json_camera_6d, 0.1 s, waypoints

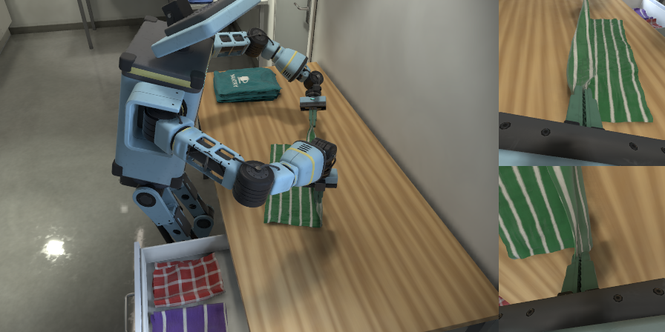R 235 114 1414, 4 77 63, 100 2 -9, 2. L 272 -180 1765, -6 95 -29, -97 1 22, 2. Base. Camera 1893, 0 -77 -64
{"right": {"position": [0.235, 0.114, 1.414], "rotation": [0.081, -0.636, 0.768, 0.996, 0.021, -0.087], "gripper": 0.002}, "left": {"position": [0.272, -0.180, 1.765], "rotation": [-0.215, -0.298, -0.930, -0.975, 0.008, 0.223], "gripper": 0.002}, "base": [0.000, 0.000, 0.000]}

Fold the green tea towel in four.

{"right": {"position": [0.205, 0.123, 1.421], "rotation": [0.098, -0.636, 0.765, 0.994, 0.019, -0.112], "gripper": 0.000}, "left": {"position": [0.252, -0.169, 1.771], "rotation": [-0.461, -0.272, -0.845, -0.885, 0.068, 0.461], "gripper": 0.000}, "base": [0.000, 0.000, 0.000]}
